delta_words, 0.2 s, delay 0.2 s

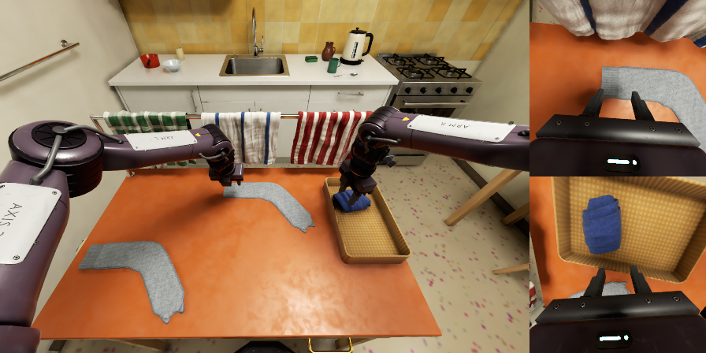R 274 542 432, -1 100 5, 28 5 -96, 45. L -129 584 531, 0 93 37, 100 0 -1, 50. Base. Head 0 46. Camera 1508, 0 72 69, 100 0 0

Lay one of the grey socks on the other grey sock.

R left 65 down 12 near 11 tipnear 3 ccw 9 tipright 1 close 5 L right 0 B500500500
